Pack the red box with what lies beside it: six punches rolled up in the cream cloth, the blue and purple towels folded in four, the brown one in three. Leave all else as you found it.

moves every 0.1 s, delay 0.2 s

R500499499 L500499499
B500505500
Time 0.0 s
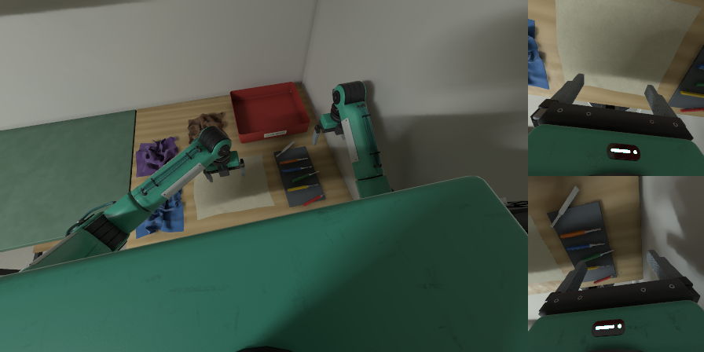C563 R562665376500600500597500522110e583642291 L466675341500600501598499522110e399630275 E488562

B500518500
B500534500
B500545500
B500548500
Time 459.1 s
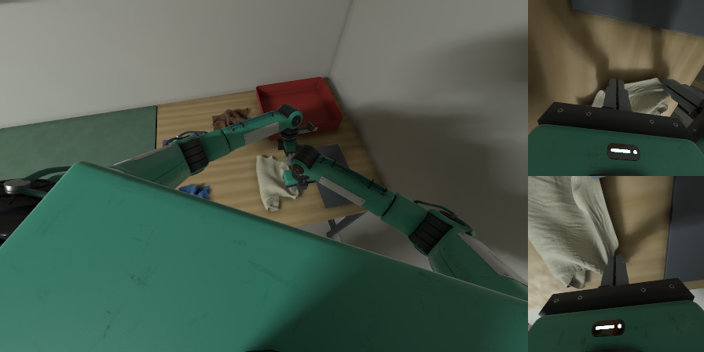C562 R530690335499600500598500521002e602624277 L526689366507595470517469406002e445622330 E518562

hold
hold
R501498499500500500510 L501497499500500500510
R502497499500500500522 L502496500500500500522
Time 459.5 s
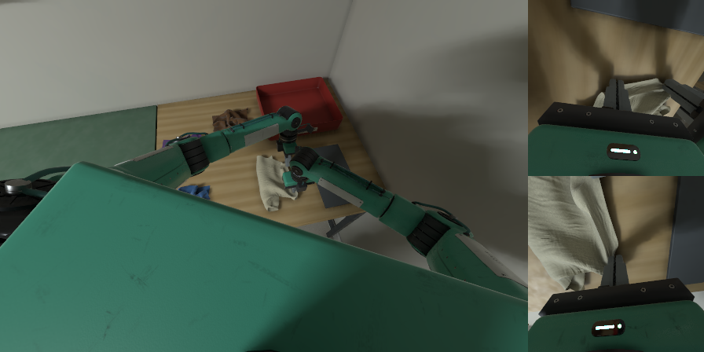C562 R530692335500600500598500521002e601625276 L526691365507595470517469406002e446622330 E518562

R503493500 L504493500
R503489500500500500503 L505491500
R502487499 L504490500501500500500
R500487497500500500505 L502490500502500500500
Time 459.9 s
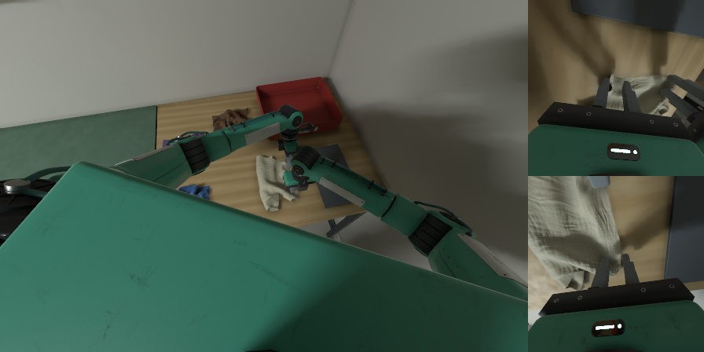C562 R531690335500600500598500521027e602624276 L527689366507595470517469406024e446622330 E518562

R498485495 L499488499503500500500
R497484493500500499506 L497486498504501500503
R495482490 L495486497505501500500
R494482488500500500507 L492486496505500500500e486496503
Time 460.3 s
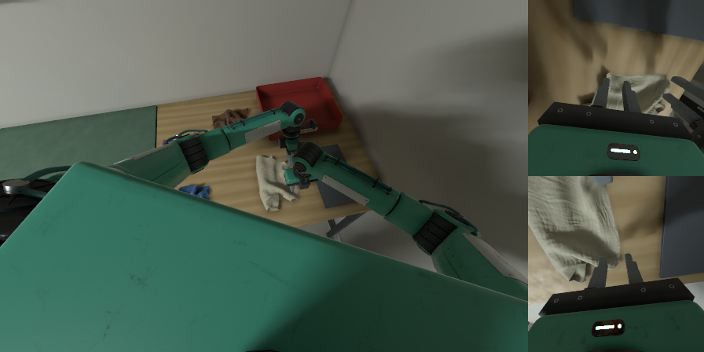C562 R531684334500600500598500521038e604623277 L527685366507596473516472405025e445621331 E518562

R492482485 L489486494505500500500
R490483483499500500507 L487487493505500500503
R488485481 L485491490505501500500
R487487480500500500507 L484493490505501500500
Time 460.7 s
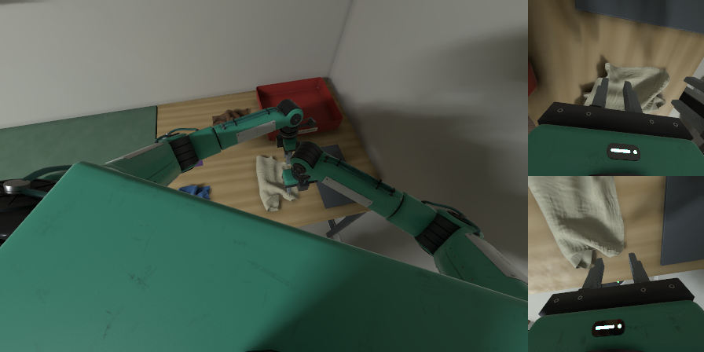C562 R528677329500600500598500521052e605622276 L524679364507598480516479403030e438621331 E518562

R485489479e497502501 L483496489505500500500
R484490479500500500507 L484498488505500500503
R484492480 L484501487505501500500
R483494480500500500506 L486503488505501500500
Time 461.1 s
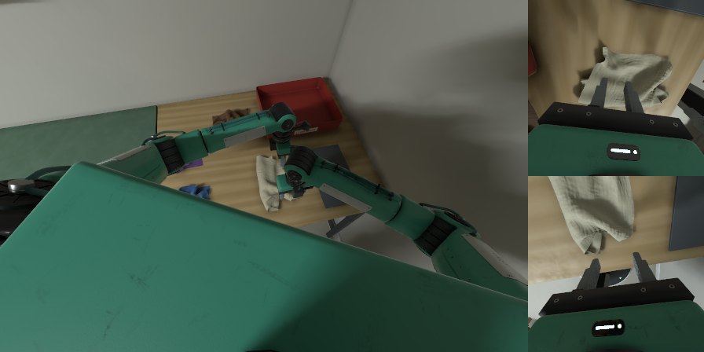C562 R523672322500600500598500521059e604623276 L518677361507599487515486402030e429621330 E518562

R483495482 L487506488505500500500
R484497484500500500505 L490508488505500500500
R485498486 L492508490504500500500
R486499487500500500503 L495508491504501500503
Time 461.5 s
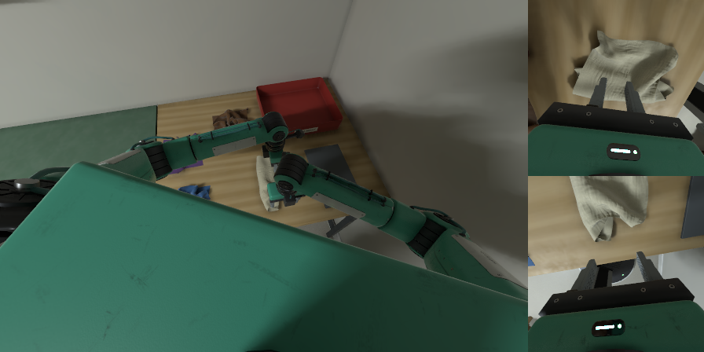C562 R515669313500600500598500521077e600626276 L511679355507600495515494401033e420623326 E518562

R488499490 L496507493504501500500
R490500492 L498507493
R494500495 L499504495501500500500
hold
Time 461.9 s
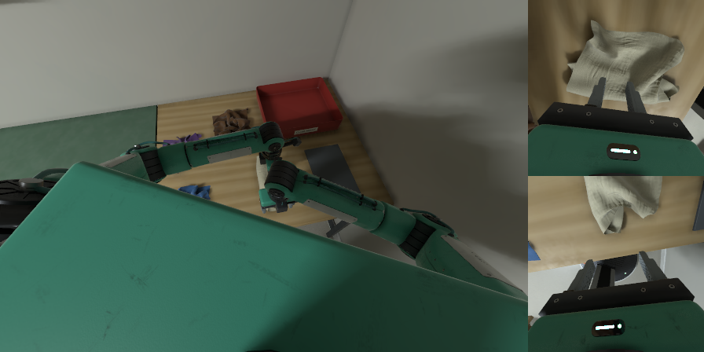C562 R510669309500600500598500521080e596628276 L509682352507600501514500401036e416624324 E518562

hold
hold
L501504500
L501509500
L500511499
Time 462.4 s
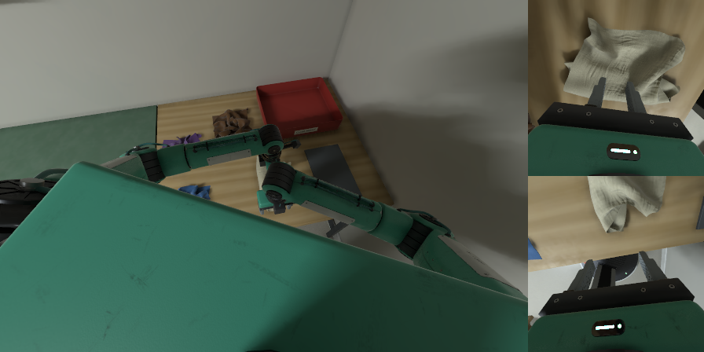C562 R509669308500600500598500521080e594629276 L509683352507600501514500401036e416625323 E518562

L500510499
hold
hold
L500499499
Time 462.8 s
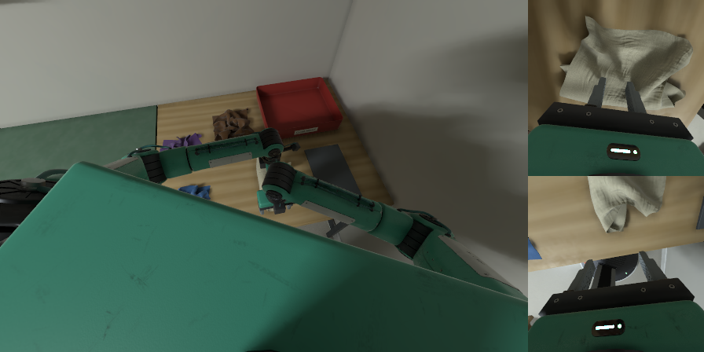C562 R509669308500600500598500521080e595629276 L509688352507600501514500401036e417626322 E518562

hold
L500500499
hold
L500501499
L501502499
L501502498
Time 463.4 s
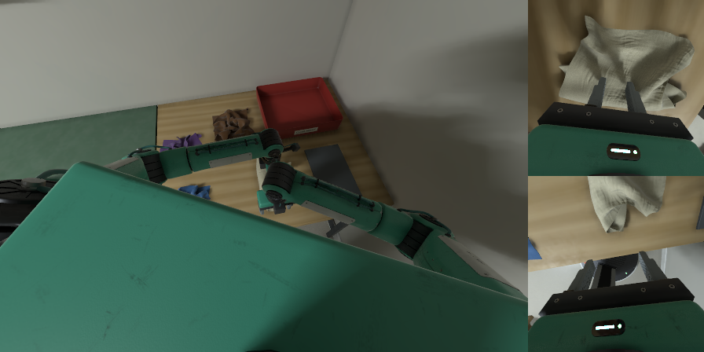C562 R509669308500600500598500521080e595629276 L509688352507600501514500401036e417626322 E518562

L500501498
L500501499
L500502500
L501502499
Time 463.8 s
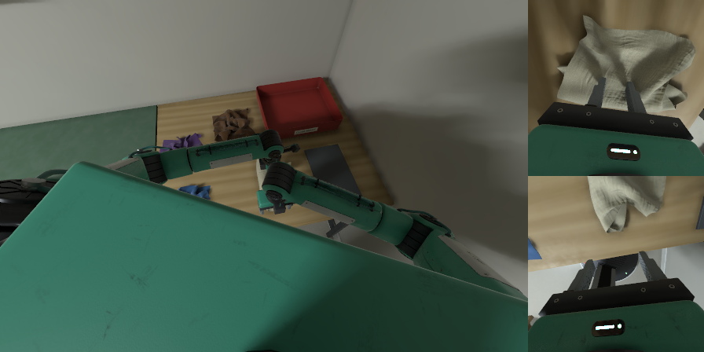C562 R509669308500600500598500521080e595629276 L509689352507600501514500401036e417626321 E518562

L501502499
L500501499
L498501499
L496502499
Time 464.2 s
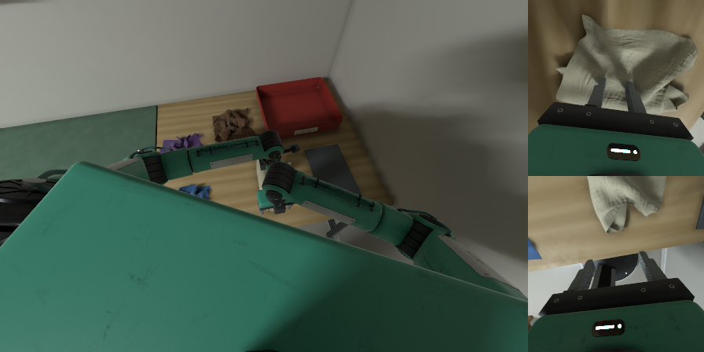C562 R509669308500600500598500521080e595629276 L509691352507600501514500401036e417627321 E518562

L495502498
L495501498
L495502498
L495501499
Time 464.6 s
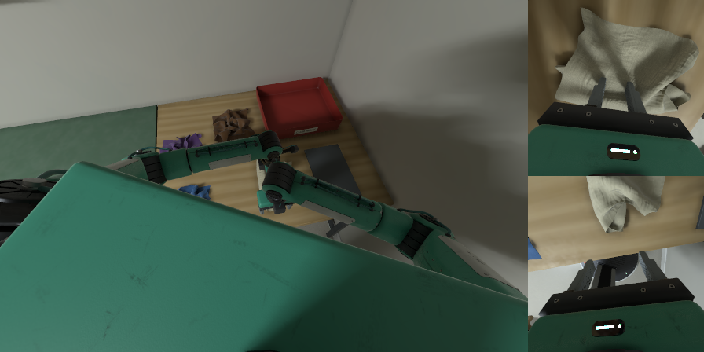C562 R509669308500600500598500521080e594629276 L508691352507600501514500401036e416627321 E518562

L494501498
L494502498
L494502498
L494501499
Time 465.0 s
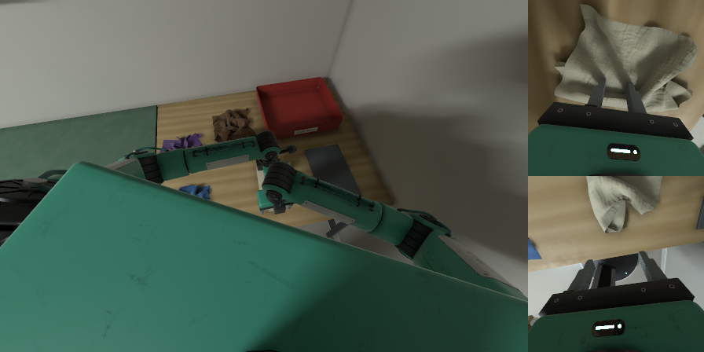C562 R509669308500600500598500521080e594629276 L506691351507600501514500401036e414626320 E518562

L494501499
L494502498
L494501498
L494501498
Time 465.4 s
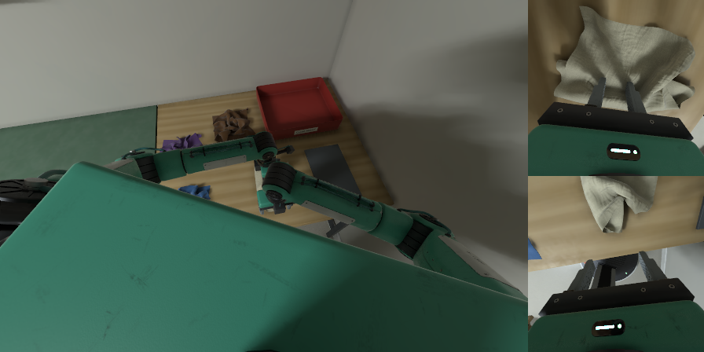C562 R509669308500600500598500521080e595629276 L504691351507600501514500401036e412626320 E518562

L494502498
L494502498
L494502498
L493502498
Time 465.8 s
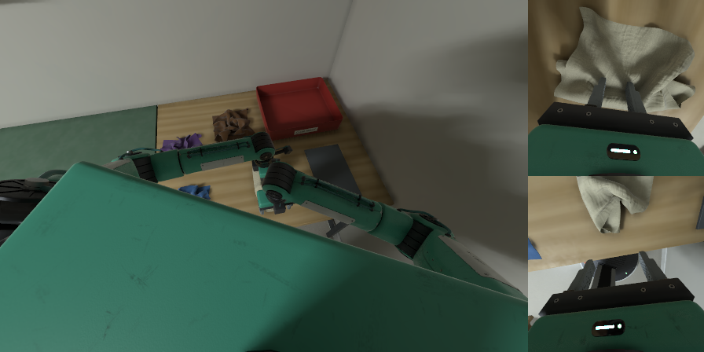C562 R509669308500600500598500521080e595629276 L502691351508600501514500401036e411626320 E518562

L493502498
L493502498
L494502498
L494502499
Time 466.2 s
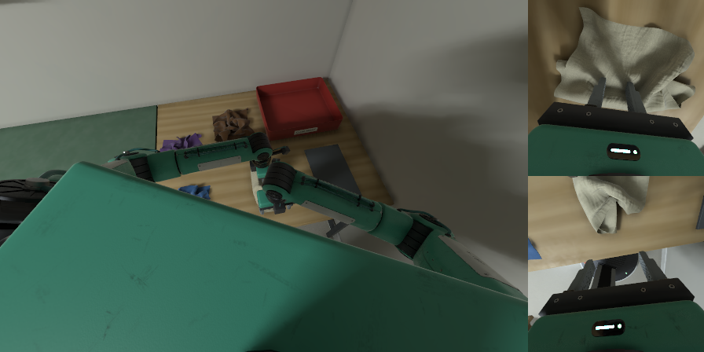C562 R509669308500600500598500521080e594629276 L500691351508600501514500401036e409625319 E518562

L494502499
L494502498
L495502498
hold
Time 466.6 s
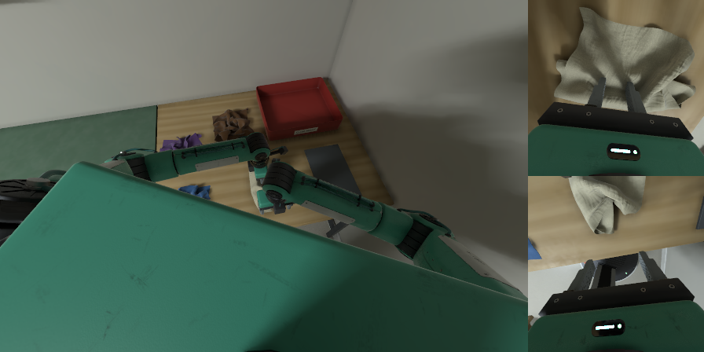C562 R509669308500600500598500521080e594629276 L499691350508600501514500401036e407625319 E518562

hold
hold
hold
hold
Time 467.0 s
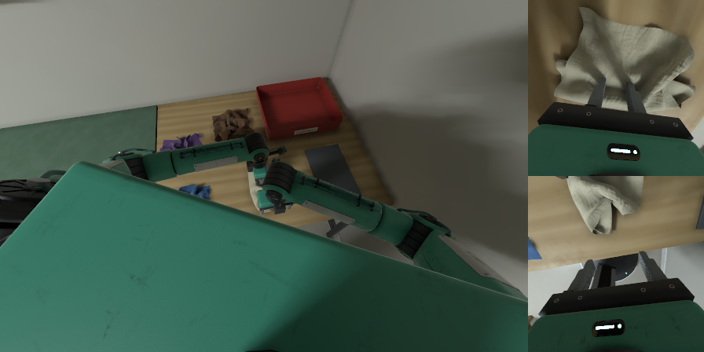C562 R509669308500600500598500521080e595629276 L498691350508600501514500401036e406625318 E518562

R500500500 L498500499
R499501500 L499498499
R499501501 L499496499
R499501501 L500494500
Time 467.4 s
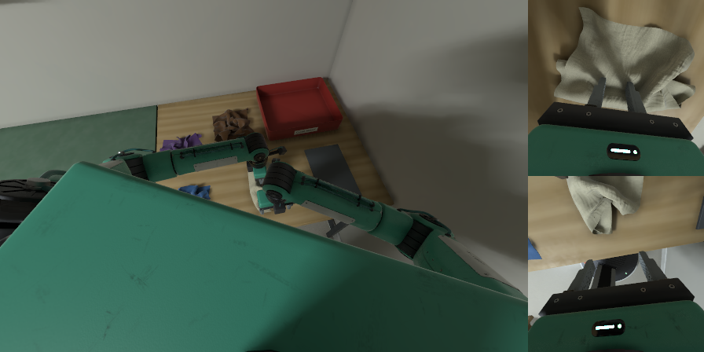C562 R509669308500600500598500521080e594628276 L498691350507600501514500401036e406625318 E518562

R499502501500501500500 L501493500
R499502501 L501492500500501500500
R499502501 L501491501500506500500
R498503502500500500503 L500491502501511501500
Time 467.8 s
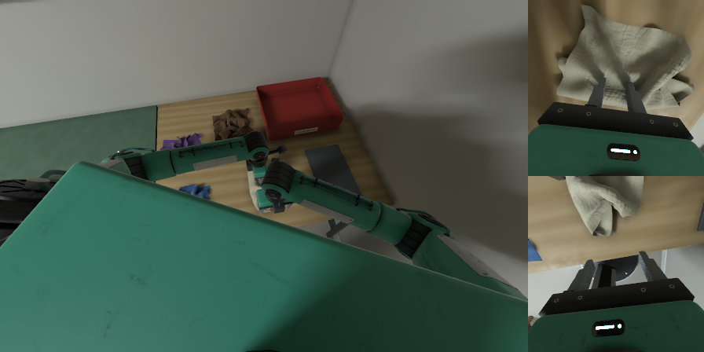C562 R508670309500600500598500521080e594629276 L498689350507600501514500401036e406624319 E518562

R498503502 L500491502501514501500
R498503502500501500500 L500491503500515501500
R499503502 L500491504500516501500
R499503502 L499491504500516501509
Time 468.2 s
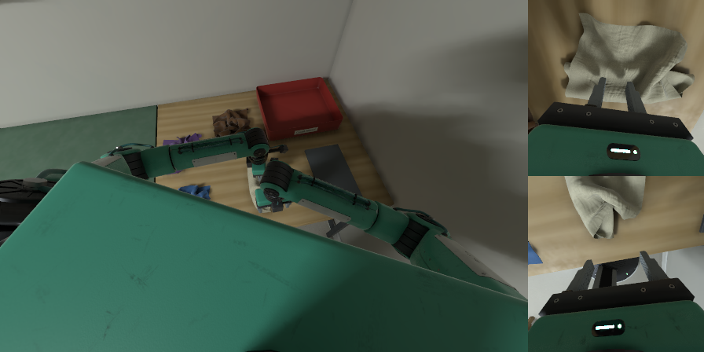C562 R507672310500600500598500520083e593629277 L497686351506600501500501400036e406622321 E518562

R499503502 L499490505500517500500
R498504502500501500503 L499491506501517500513
R498504502 L499492507501518501500
R498504502 L499493507500518501509
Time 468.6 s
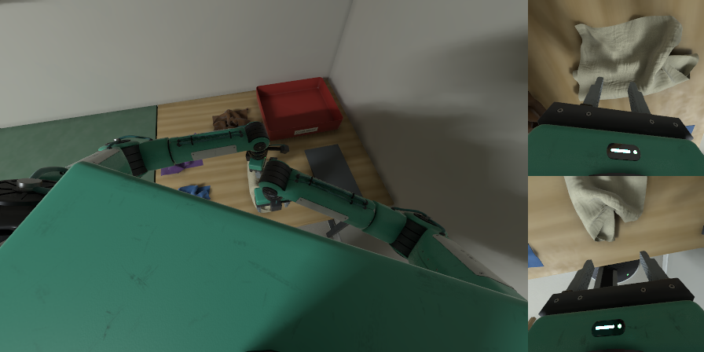C562 R506673311500600499598500519083e592629277 L497682353506600500476501403045e406618325 E518562

R498504503501501500500 L499492508500518501500
R498504503 L499494508500518501507
R498503503 L498494508501518501500
R498503502500501501500 L498495509501518501508
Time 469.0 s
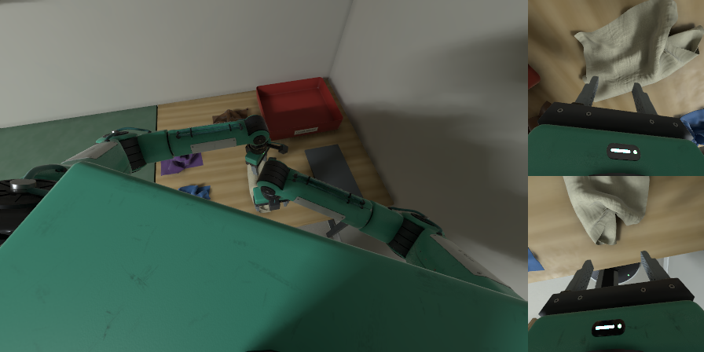C562 R505675313500600500598500518086e590630277 L496680357504600499451501413061e406614328 E518562

R498503502500501501503 L498496509501517501500
R499504502 L498498509500517501507
R499504503 L498498509500517500500
R499503502500501500500 L498499509500517500506
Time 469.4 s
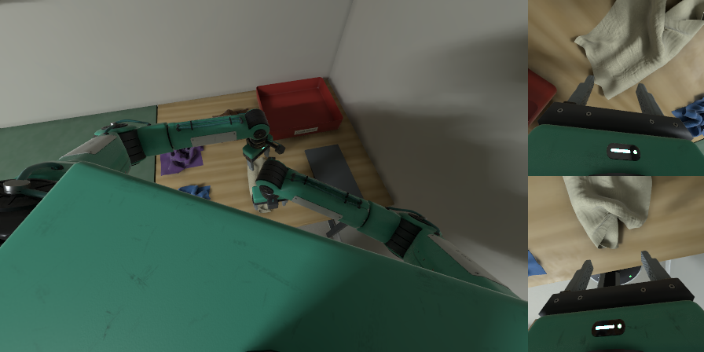C562 R505677314500600500599500517087e589630277 L496678361503600499432501427076e407611331 E518562

R498503502 L498500508501516501500
R498503502 L498500508501515501507
R499503502 L498501507500515501500
R499502501500501500500 L499502507500514501500
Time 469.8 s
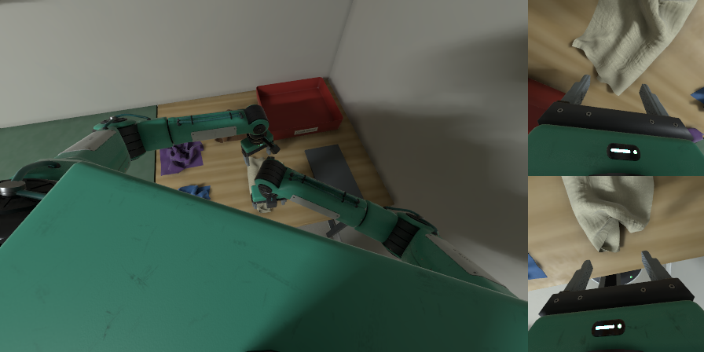C562 R504679316500600499599500516089e588630277 L494678365501600499414501449089e407608334 E518562

R499502501 L499502506501513500500
R499502502501501500503 L499502504501512500500
R499502501 L499503504500511500500
R499502500500500500500 L500503503500510501500
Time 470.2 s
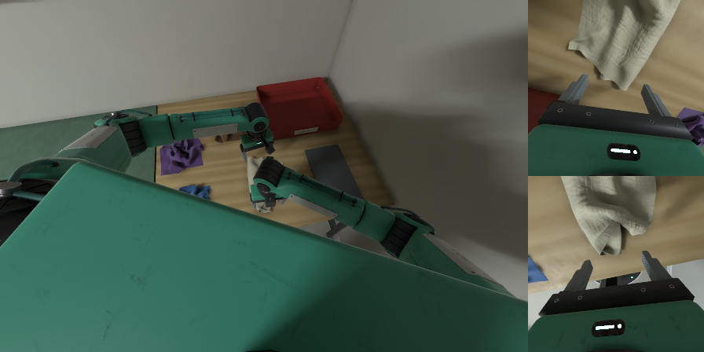C562 R503680317500600499599500515089e587630277 L494679368500600499406500465096e408606335 E518562

R500501501 L499502502500508501500
R500500501 L500501502501507500500
R500500500 L500501501
hold
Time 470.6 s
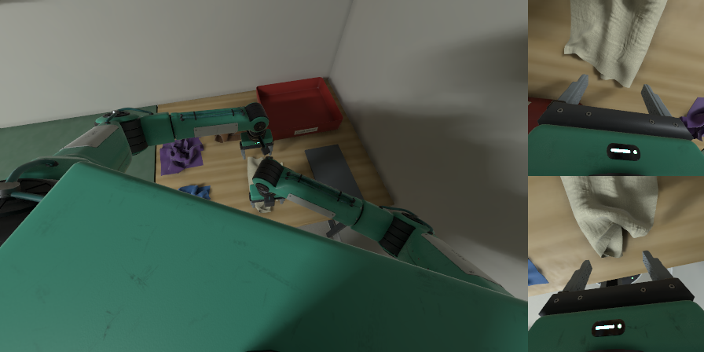C562 R502682318500600500599500515092e586631278 L493681370499600499402499482096e409606336 E518562

hold
hold
R500502499 L500501499
R499505499e499499502 L500504498
R498508499e498499501 L500507497
